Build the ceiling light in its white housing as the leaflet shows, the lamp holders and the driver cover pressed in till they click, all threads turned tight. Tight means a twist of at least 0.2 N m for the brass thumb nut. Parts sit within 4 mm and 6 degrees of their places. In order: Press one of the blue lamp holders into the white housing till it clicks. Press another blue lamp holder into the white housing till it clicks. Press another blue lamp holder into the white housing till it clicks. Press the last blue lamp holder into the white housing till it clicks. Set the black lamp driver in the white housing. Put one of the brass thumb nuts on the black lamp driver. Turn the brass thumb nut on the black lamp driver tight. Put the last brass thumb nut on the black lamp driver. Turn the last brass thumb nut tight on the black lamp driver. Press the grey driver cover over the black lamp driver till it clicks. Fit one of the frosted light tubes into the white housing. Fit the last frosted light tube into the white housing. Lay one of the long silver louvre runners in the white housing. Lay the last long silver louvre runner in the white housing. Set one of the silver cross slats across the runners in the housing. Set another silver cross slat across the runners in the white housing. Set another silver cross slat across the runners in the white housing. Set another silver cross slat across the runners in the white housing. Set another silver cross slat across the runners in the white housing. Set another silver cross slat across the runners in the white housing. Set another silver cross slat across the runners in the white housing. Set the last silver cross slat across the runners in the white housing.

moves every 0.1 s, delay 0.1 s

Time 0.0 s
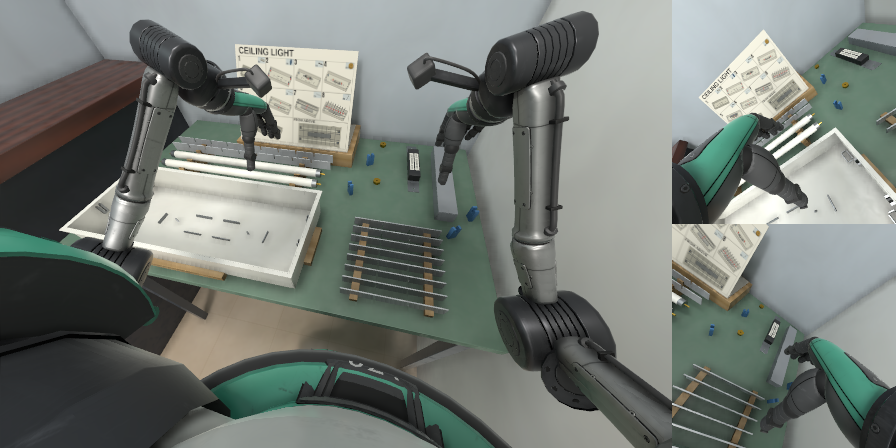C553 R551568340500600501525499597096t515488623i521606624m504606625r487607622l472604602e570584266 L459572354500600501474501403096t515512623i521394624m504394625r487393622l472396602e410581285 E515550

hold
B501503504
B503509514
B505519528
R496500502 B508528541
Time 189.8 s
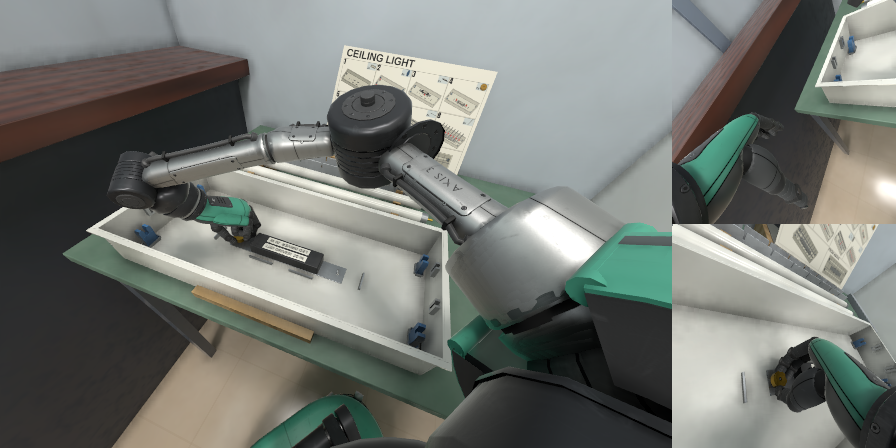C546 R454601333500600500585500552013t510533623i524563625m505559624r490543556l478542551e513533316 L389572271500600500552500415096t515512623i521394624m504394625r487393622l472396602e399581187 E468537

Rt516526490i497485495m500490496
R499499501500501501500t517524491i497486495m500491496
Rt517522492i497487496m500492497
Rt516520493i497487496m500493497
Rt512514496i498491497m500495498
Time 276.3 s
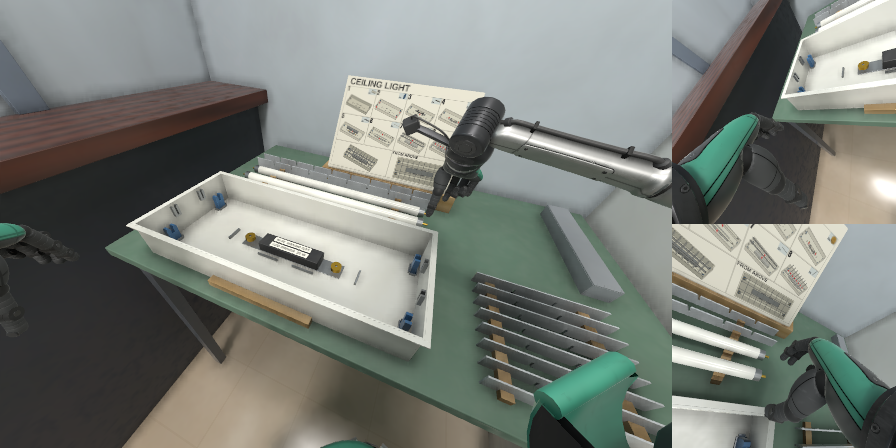C541 R568572358496600502566501575072t515503624i524590625m506591625r490540566l478539559e617532279 L402574293500600500532500405096t515512623i521394624m504394625r487393622l472396602e393583209 E481531

R554498512502518501500
R554498510502518500500
R554499508502519500500
R554500507501519500500
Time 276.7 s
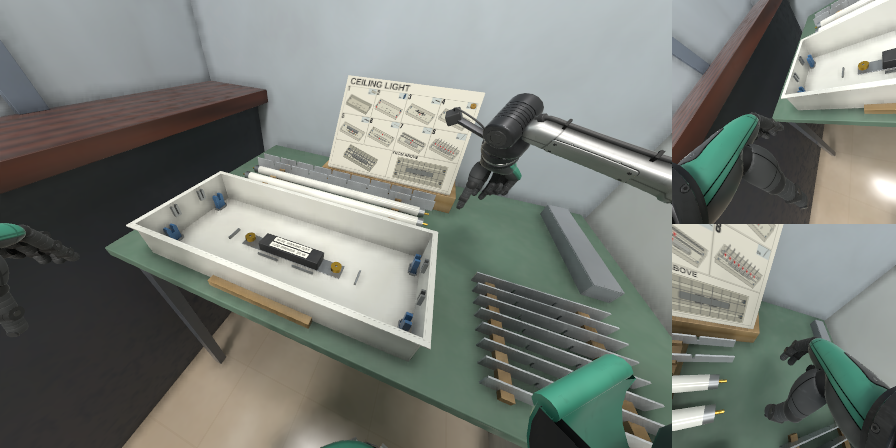C541 R591572363495600506583501556072t515503624i524590625m506591625r490540566l478539559e619534275 L402574293500600500532500405096t515512623i521394624m504394625r487393622l472396602e393583209 E481531

R555501506501518500500
R555501504502518500500
R555502502502519500500
R554502501502519499500
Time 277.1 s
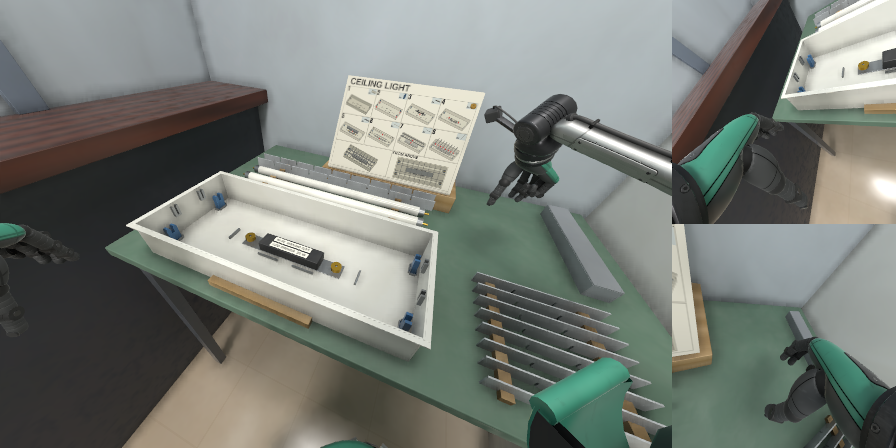C541 R614572366495600509595502532072t515503624i524590625m506591625r490540566l478539559e620535273 L402574293500600500532500405096t515512623i521394624m504394625r487393622l472396602e393583209 E481531

R554503498502519499500
R554503496502519499500
R554503494502519499500
R553504493502520499500
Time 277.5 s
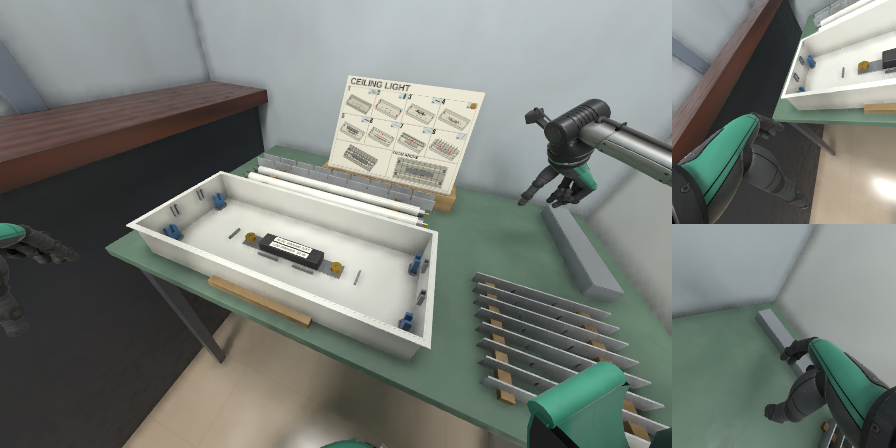C541 R637574365498599512600501504072t515503624i524590625m506591625r490540566l478539559e620535273 L402574293500600500532500405096t515512623i521394624m504394625r487393622l472396602e393583209 E481531

R552506491502520498500
R550508489502519498500
R545513488503516498500e497497505 Le500501500
R539519489503514498500
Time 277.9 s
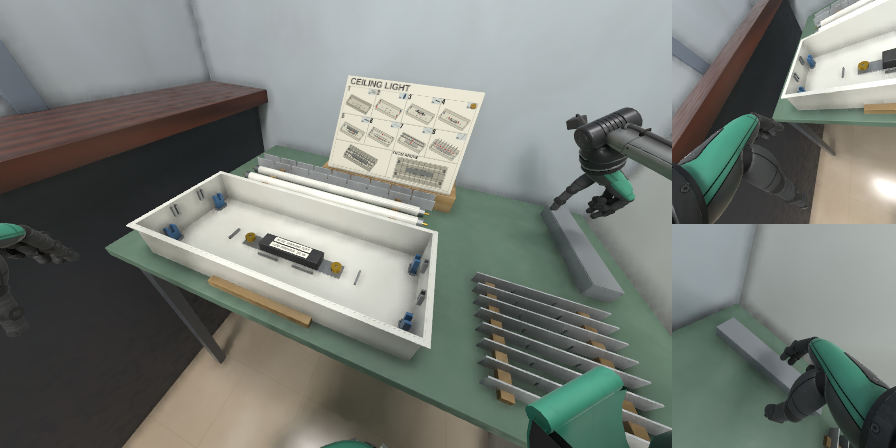C541 R659577361503599514597501477072t515503624i524590625m506591625r490540566l478539559e618535276 L402574293500600500532500405096t515512623i521394624m504394625r487393622l472396602e393583209 E481531

R529518492502511498500
R518516495501507498500
R507509499
hold
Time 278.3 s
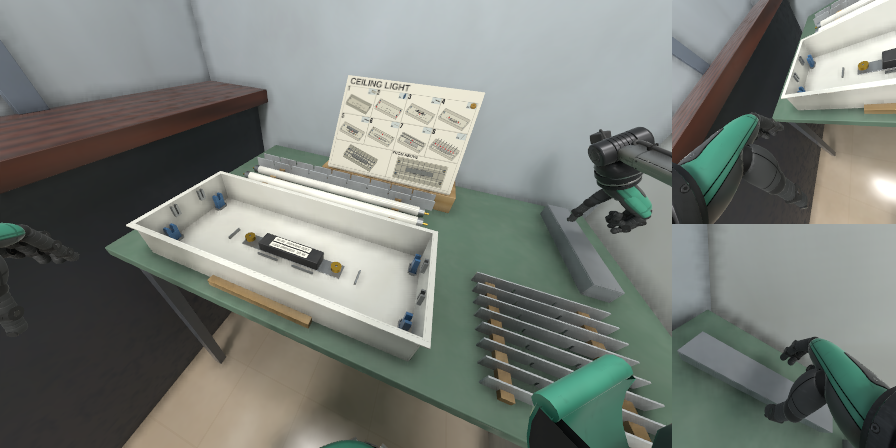C541 R669584359507598516593499464072t515503624i524590625m506591625r490540566l478539559e617534278 L402574293500600500532500405096t515512623i521394624m504394625r487393622l472396602e393583209 E481531

hold
hold
hold
R500503500
R502508500
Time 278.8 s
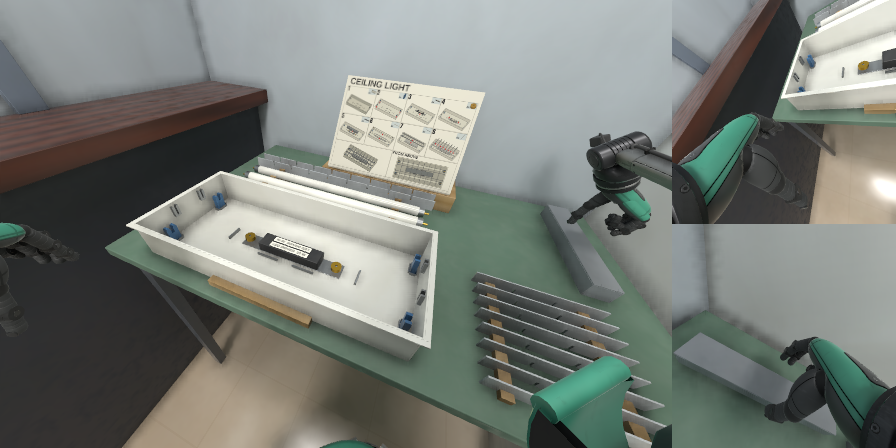C541 R670585359507598516593499464072t515503624i524590625m506591625r490540566l478539559e617534278 L402574293500600500532500405096t515512623i521394624m504394625r487393622l472396602e393583209 E481531

R504516500
R505521501
R504523502500500501500
R504522502
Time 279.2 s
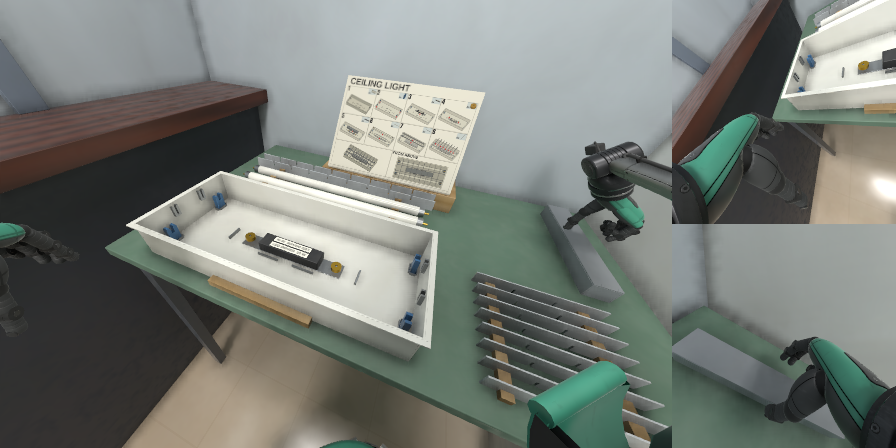C541 R671592359507598516593499464072t515503624i524590625m506591625r490540566l478539559e616536280 L402574293500600500532500405096t515512623i521394624m504394625r487393622l472396602e393583209 E481531

R503519501
R502515501
R501510501
R500506501
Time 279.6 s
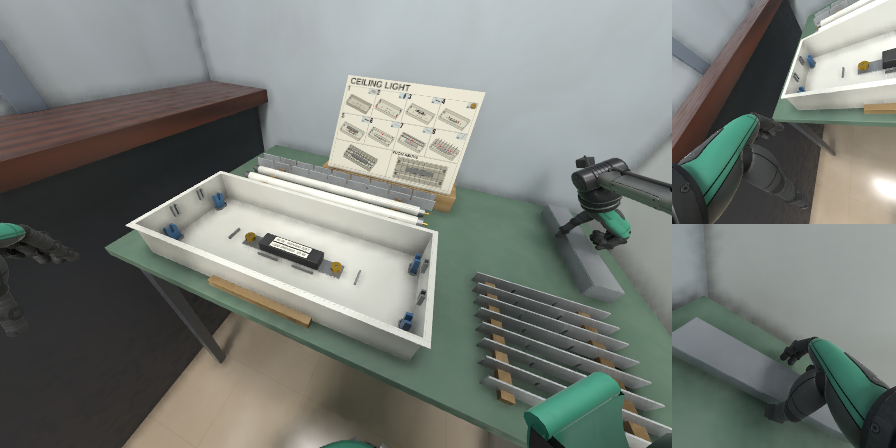C541 R672599360506599516593500464072t515503624i524590625m506591625r490540566l478539559e614537283 L402574293500600500532500405096t515512623i521394624m504394625r487393622l472396602e393583209 E481531

R500503501
hold
hold
R500499500
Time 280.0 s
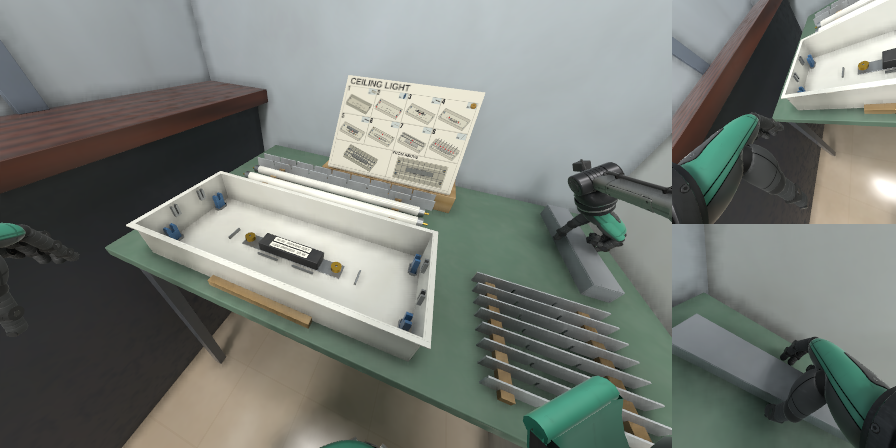C541 R672601360506599516593500464072t515503624i524590625m506591625r490540566l478539559e614537283 L402574293500600500532500405096t515512623i521394624m504394625r487393622l472396602e393583209 E481531

Rt500503500i499497500m500497500
Rt500508500i499491500m500492500
Rt500512500i500488500m500488500
Rt500511500i500489500m500488500
Rt500510499i500496499m500495499r500500499l501500500
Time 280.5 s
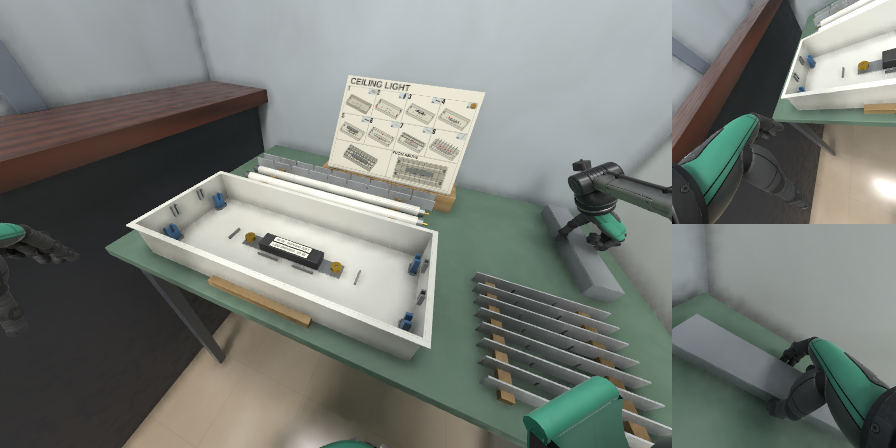C541 R672601360506598516593500464053t515512625i524580625m506580625r490540566l478539559e614537283 L402574293500600500532500405096t515512623i521394624m504394625r487393622l472396602e393583209 E481531

Rt502526495i499489498m500490497r500500498l501500498
Rt503542488i498481497m500483495r500500497
Rt504543486i498478496m500480494r500500497l501500497
Rt504544485i498474495m499477493r500500497
R500495500r500500497l500500498
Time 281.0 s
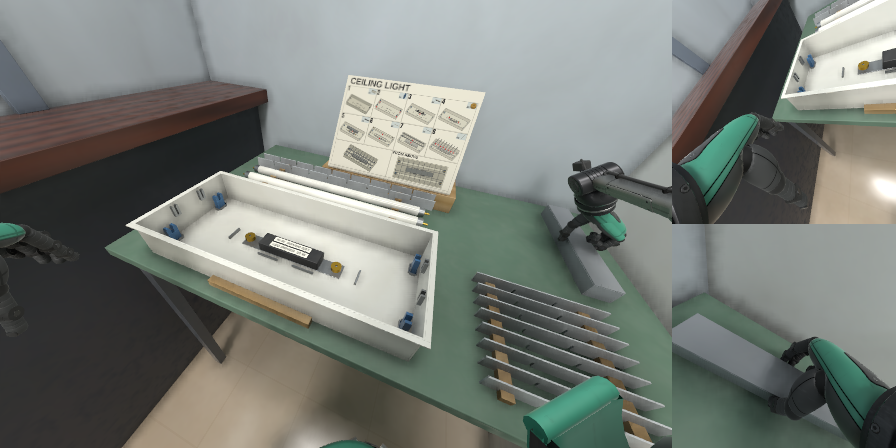C541 R672601360506598516593500464050t515515624i524580625m506580625r490540563l479539556e614537283 L402574293500600500532500405096t515512623i521394624m504394625r487393622l472396602e393583209 E481531

R500488500t503539488i498477495m499479494r500500497l500500498
R499479500t503534491i498481497m500483496r500500497l500500498
R498471500t502527494i499485498m500487497r500501497l500501498
R493464502500498500500t502521496i499489498m500490498l500501498
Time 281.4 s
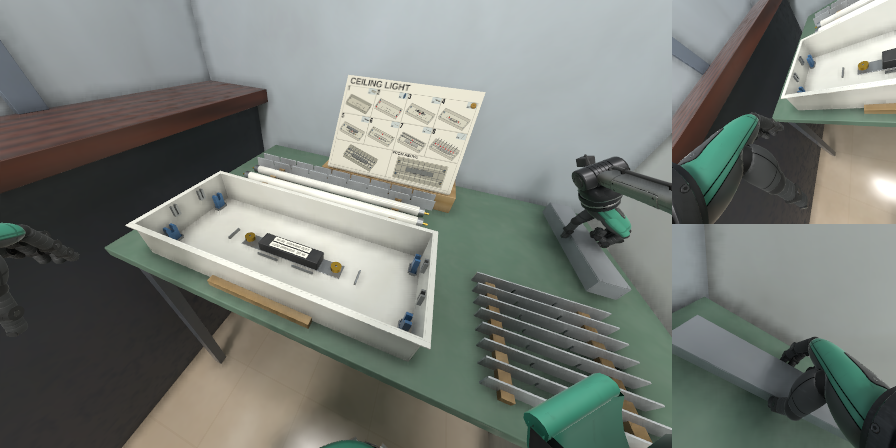C541 R672595360506599516593500464050t515514624i524579625m506579625r490540559l479540554e615536282 L402574293500600500532500405096t515512623i521394624m504394625r487393622l472396602e393583209 E481531

R487460504500496500500t501516498i499491499m500492499l500501498
R478458507500493500500t501514498i499492499m500493499r500501499
R472457509499491500500t501517498i499490499m500492499l500501499
R468455511499490500500t502525495i499486498m500488497r499501499
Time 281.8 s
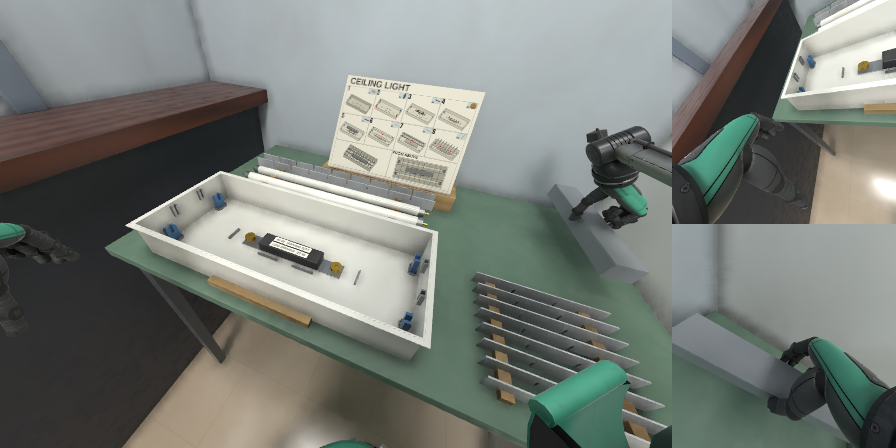C541 R665578362505598517596500471051t515513624i523579625m506580626r491541557l478541552e617533278 L402574293500600500532500405096t515512623i521394624m504394625r487393622l472396602e393583209 E481531

R467455511500490500500t503535491i499481497m500483495r499501499
R466457510500490500500t503537490m500482495r499501499
R465459510500489500500i498481496m499483495r500502499e496490503
R461466510500488501500t503536490e497491502
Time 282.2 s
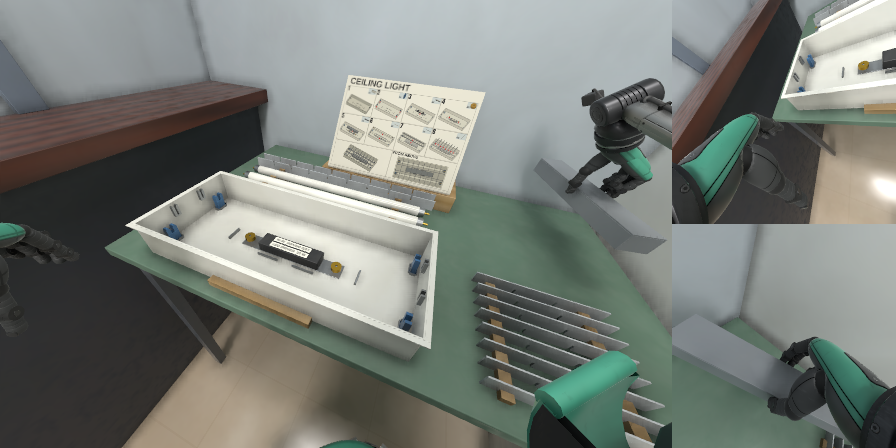C541 R652560366503599517599500485050t515514624i524579625m507579625r490542556l478542551e616530279 L402574293500600500532500405096t515512623i521394624m504394625r487393622l472396602e393583209 E481531

R456475508500486501500t503533492i498483497m499485496e498494500
R451487506500485500500t503529493i499485497m500486496e501498498
R447492505500484500500t502526495i499486498m500488497
R445495503500484501500t502524495i499488498m500489497
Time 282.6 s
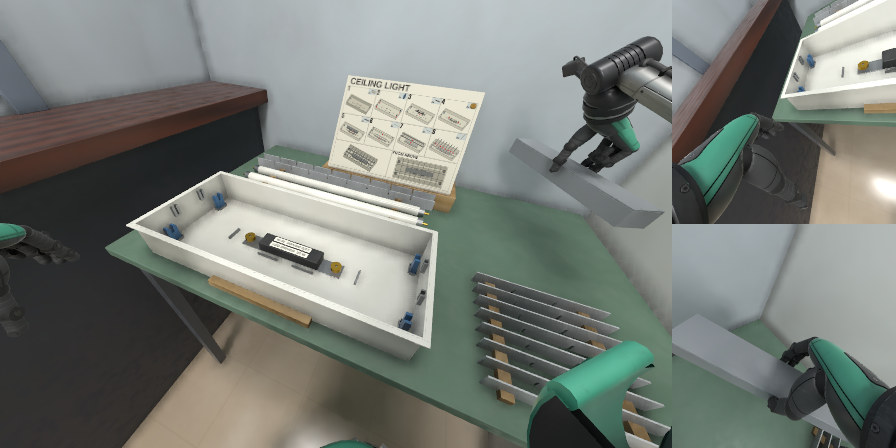C541 R632551370500598517600499505050t515514624i523579625m506579625r490543556l478542551e617529278 L402574293500600500532500405096t515512623i521394624m504394625r487393622l472396602e393583209 E481531

R444497501500484501500t501522496m500490497
R444498499500484501500t501521497i499489499m500491498
R444497498499484501500t502523496i499488498m500489497
R444497497499484501500t502527495i499486498m500488497
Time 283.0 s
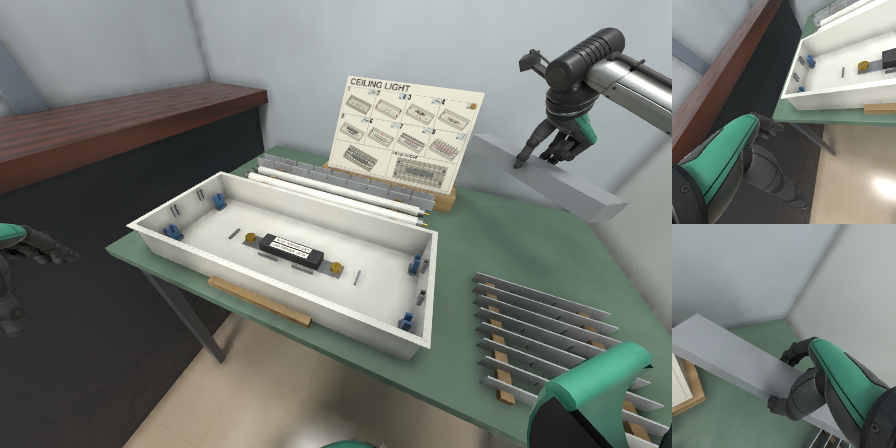C541 R609550370496598517596499528051t515513624i523579625m506579625r490543556l478542551e616529279 L402574293500600500532500405096t515512623i521394624m504394625r487393622l472396602e393583209 E481531

R444498497500485501500t502530493i499484497m499486496
R444499497500486501500t503533492i499483497m499485496e493492507
R444498497500486501500e492488509
R445498497500487501500
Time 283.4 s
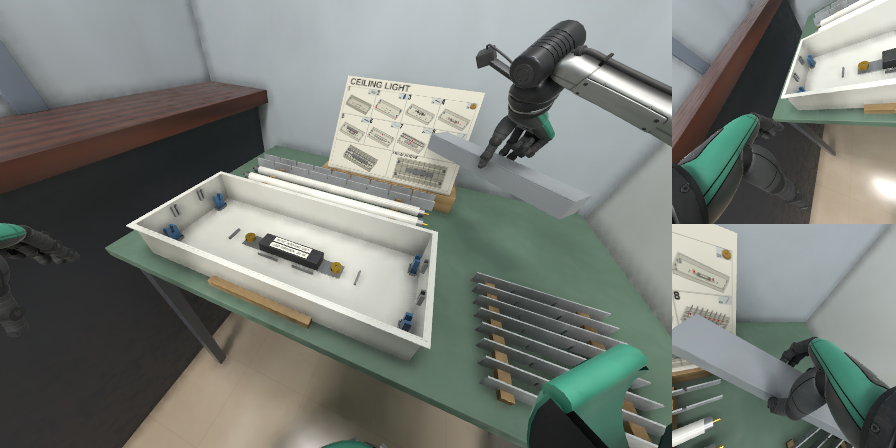C541 R586550368492598515588500548050t515514624i524579625m506579625r490543556l478542551e614526282 L402574293500600500532500405096t515512623i521394624m504394625r487393622l472396602e393583209 E481531

R445499496500488501500
R445500494500488500500t503531493i499484498
R444500493499489500500t502530494i499485498m500486497
R444500492499489501500t502528494m500487497e482487516
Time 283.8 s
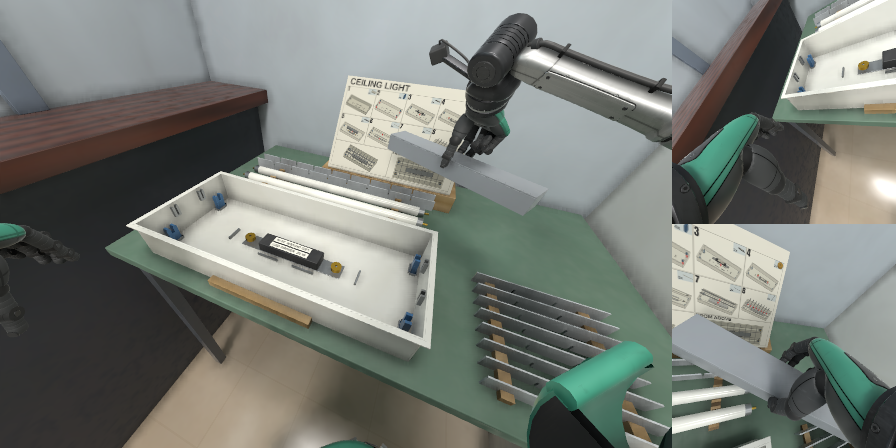C541 R562550366490599514578499563050t515514624i524579626m506579625r490543556l478542551e608522288 L402574293500600500532500405096t515512623i521394624m504394625r487393622l472396602e393583209 E481531

R445500491500489501500t502527494i499486497m500488497e481486515
R446501490500489501500t502526495i499487498e479488516
R446501489500490500500t502525495m500489497e476488517
R446502487500490500500e476489516
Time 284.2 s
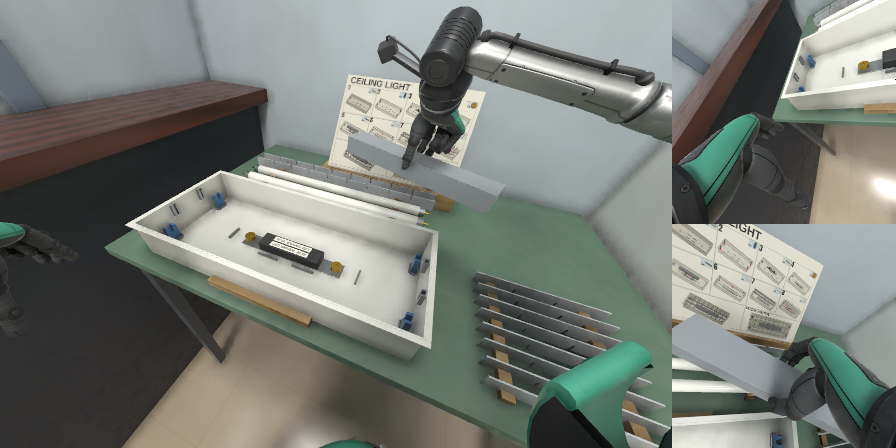C541 R539550362487599511567500574050t515514624i524579625m506579625r490543556l478542551e599516295 L402574293500600500532500405096t515512623i521394624m504394625r487393622l472396602e393583209 E481531

R446503486500490500500e474491516
R446502486500490501500e472490515
R447503485500491501500t502527495i498486498m499487497
R447503484500491501500
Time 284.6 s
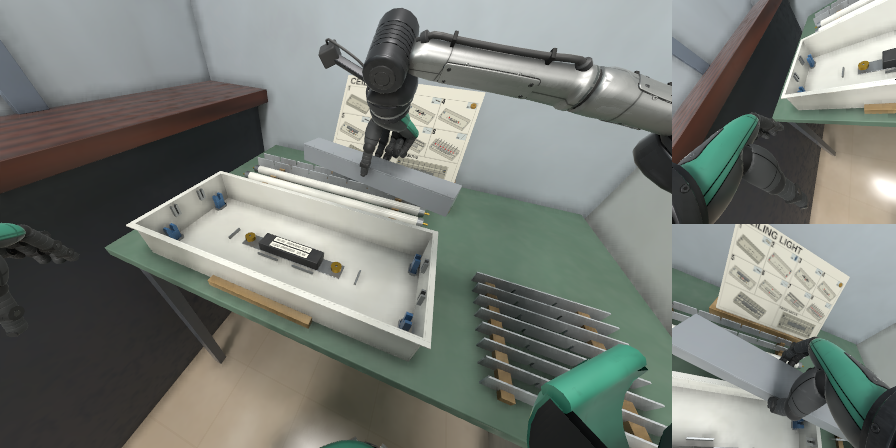C541 R516552356486599510556500583050t515514624i524579625m507579625r490543556l478542551e587512301 L402574293500600500532500405096t515512623i521394624m504394625r487393622l472396602e393583209 E481531

R448505483500491500500
R451509483500491500500e466494511
R454515484500492501500t503529494i499485498e469496509
R459525485500493501500
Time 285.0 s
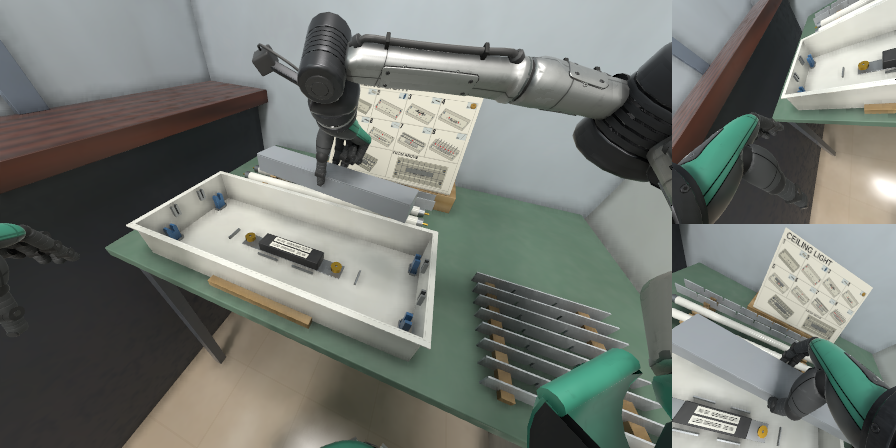C541 R495555349485599508545500589050t515514625i523579625m506579625r490543556l478542551e573510306 L402574293500600500532500405096t515512623i521394624m504394625r487393622l472396602e393583209 E481531

R465534486500494500500
R471540488500495500500
R477540490500496501500
R485538493500497501500e485514506
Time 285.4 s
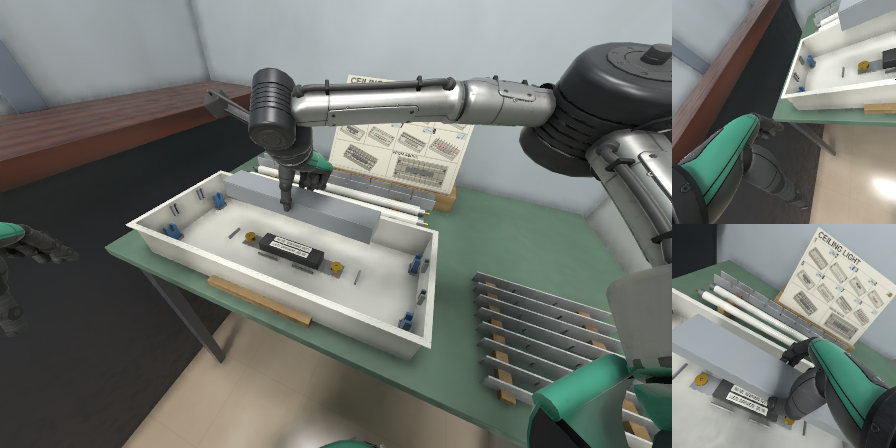C541 R481570344485599506538500592050t516514625i523579626m506579625r490543556l478542551e562516310 L402574293500600500532500405096t515512623i521394624m504394625r487393622l472396602e393583209 E481531

R492536496e492511504
R498533498500499500500
R500529499
R501523499
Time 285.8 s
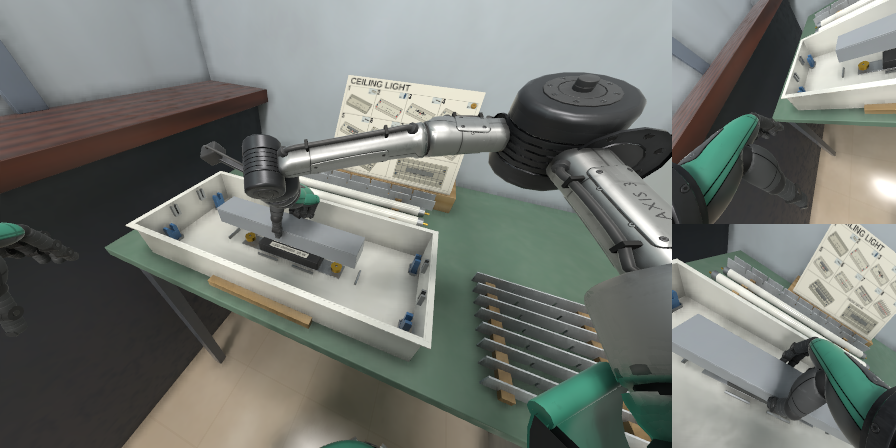C541 R477585342484599506536500593050t516514625i523579626m506579625r490543556l478542551e559521312 L402574293500600500532500405096t515512623i521394624m504394625r487393622l472396602e393583209 E481531

R501515500
R500506500t501529494
hold
hold
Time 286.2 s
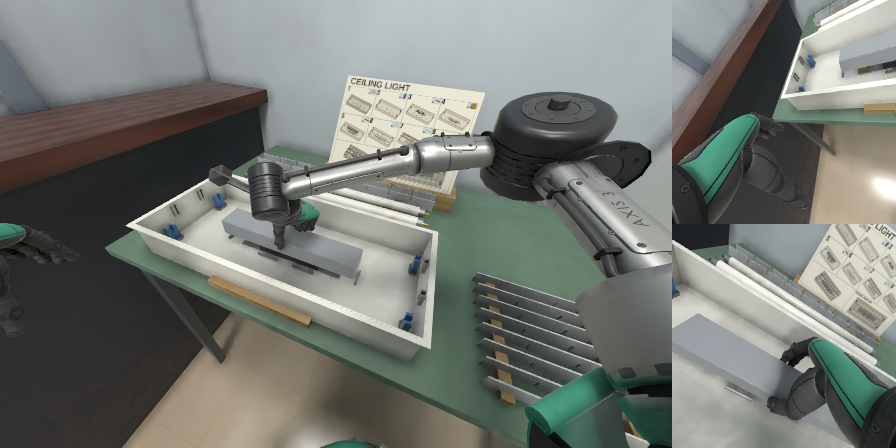C541 R477591342484599506536500593050t515514625i523579626m506579625r490543556l478542551e559523312 L402574293500600500532500405096t515512623i521394624m504394625r487393622l472396602e393583209 E481531

hold
hold
R501500500
R501502500
R500505500501500500500
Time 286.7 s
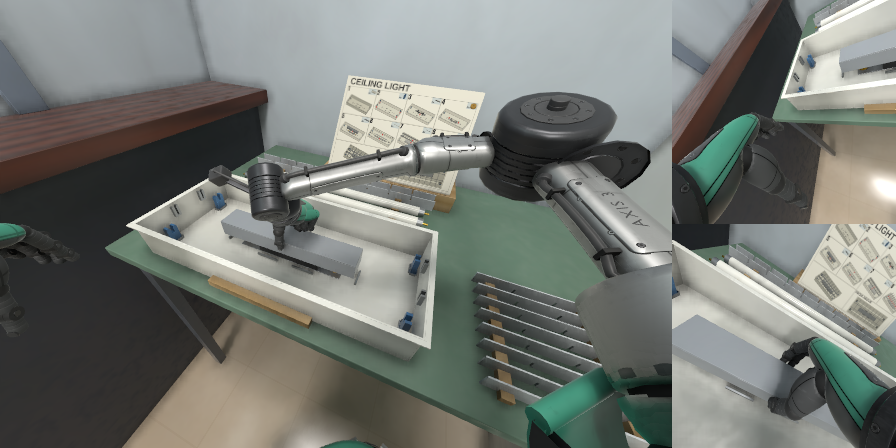C541 R478591342484599506536500593050t515514624i523579626m506579625r490543556l478542551e559524312 L402574293500600500532500405096t515512623i521394624m504394625r487393622l472396602e393583209 E481531

R500507500
R500508500
R500509500
R500509499
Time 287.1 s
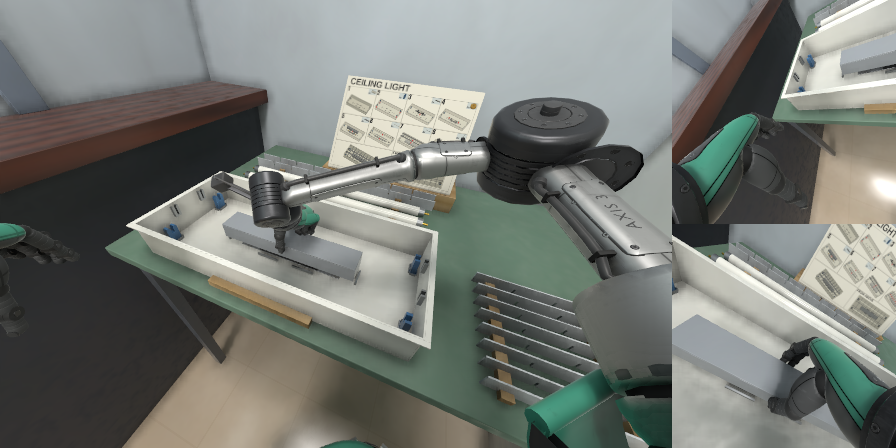C541 R477595343484599507536499593050t515514624i523579626m506579625r490543556l478542551e558526313 L402574293500600500532500405096t515512623i521394624m504394625r487393622l472396602e393583209 E481531

R501508499e499500500
R500505500
R500502500
hold
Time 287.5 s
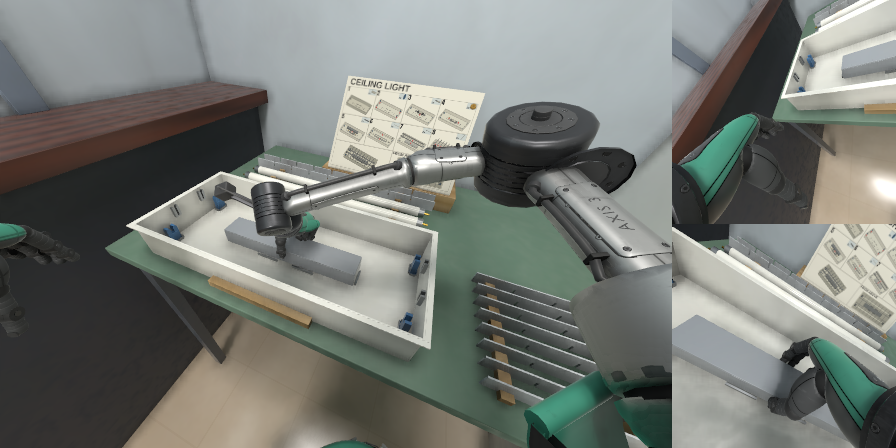C541 R477598343484598507536499593050t515514624i523579626m506579625r490543556l478542551e557526313 L402574293500600500532500405096t515512623i521394624m504394625r487393622l472396602e393583209 E481531

hold
hold
R500500500
R500502500
R500505499
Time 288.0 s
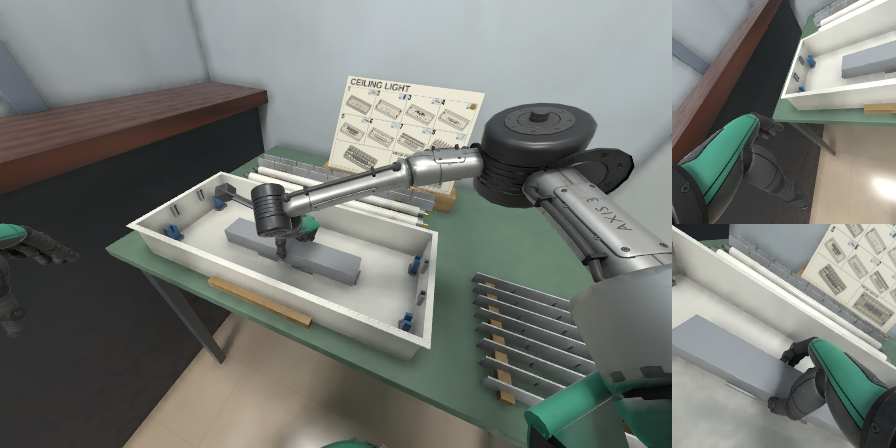C541 R477599343484598507536499593050t515514624i523579626m506579625r490543556l478542551e557527313 L402574293500600500532500405096t515512623i521394624m504394625r487393622l472396602e393583209 E481531

R500506499t503528494
R500509499
R500512499
R500513499t503529493m500486496
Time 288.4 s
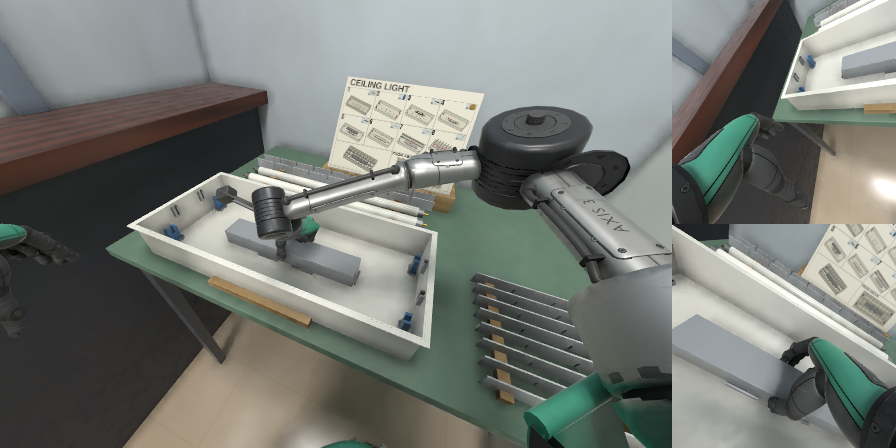C541 R477600344484598508536499593050t515514624i523579626m506579625r490543556l478542551e557528314 L402574294500600500532501405096t515512623i521394624m504394625r487393622l472396602e393583210 E481531

R500513499t502531493i499484497m500485496
R500513499t503532492i499483497
Rt503535491i499482497m500484496
hold
R500512499
Rt503534492
R500510499t502533492i498483497
R500508499t502532493m499485497
R500504499t502530493i498484497m499486497
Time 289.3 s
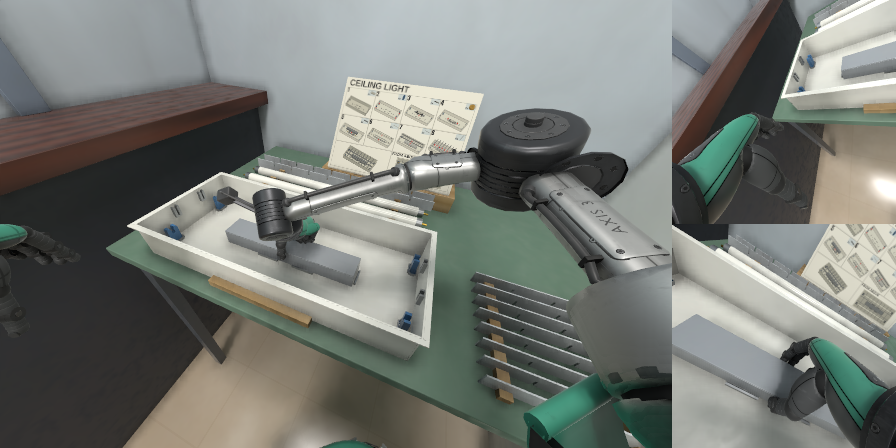C541 R477600344483598508536499593050t515514624i524579625m507579625r490543556l478542551e557528314 L402574294500600500532501405096t515512623i521394624m504394625r487393622l472396602e393583210 E481531

R500500499t502529494i499485498
R500498499
R500496499t502528494m500486497
hold
